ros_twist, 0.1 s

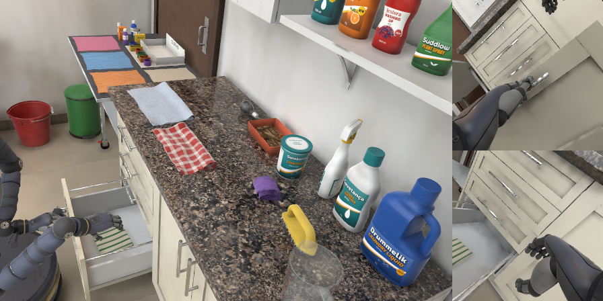R 456 -262 404, 32 12 -94, 88 32 34, 57, tips 15 11 124, 21 83 125, 4 83 125, -13 83 121, -28 85 109. L 303 28 178, 67 -1 -74, -74 2 -67, 0, tips 64 -96 80, 23 -81 105, 5 -84 111, -13 -79 106, -36 -114 95. Base. Camera 269 -1289 1509, 45 69 -56, 87 -47 12

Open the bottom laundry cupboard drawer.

right_twist: {linear: {x: 0.000, y: 0.000, z: 0.000}, angular: {x: 0.00, y: 0.00, z: 0.00}}
right_gripper: {position: 0.057}
right_thumb: {thumb_x: 0.000, thumb_y: 0.000, thumb_z: 0.000}
right_index: {index_x: 0.000, index_y: 0.000, index_z: 0.000}
right_middle: {middle_x: 0.000, middle_y: 0.000, middle_z: 0.000}
right_ring: {ring_x: 0.000, ring_y: 0.000, ring_z: 0.000}
right_little: {little_x: 0.000, little_y: 0.000, little_z: 0.000}
left_twist: {linear: {x: -0.015, y: 0.002, z: -0.002}, angular: {x: 0.00, y: 0.00, z: 0.00}}
left_gripper: {position: 0.000}
left_thumb: {thumb_x: 0.000, thumb_y: 0.000, thumb_z: 0.000}
left_index: {index_x: 0.000, index_y: 0.000, index_z: 0.000}
left_middle: {middle_x: 0.000, middle_y: 0.000, middle_z: 0.000}
left_ring: {ring_x: 0.000, ring_y: 0.000, ring_z: 0.000}
left_little: {little_x: 0.000, little_y: 0.000, little_z: 0.000}
cmd_vel: {linear: {x: 0.000, y: 0.000}, angular: {z: 0.00}}
